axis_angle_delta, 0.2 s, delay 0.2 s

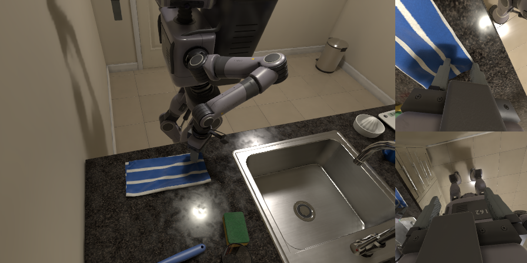R 341 23 1274, 0 0 -100, 0 -100 0, 94. L 133 529 934, 2 -1 -100, -74 -68 -1, 44. Camera 346 1049 1677, -24 -63 -74, -96 28 7

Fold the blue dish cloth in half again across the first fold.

right position: 0.0 0.0 0.0
left position: 0.1 0.0 -1.5; rotation: 0.84 -0.44 -0.32 0.1; gripper: 4.2
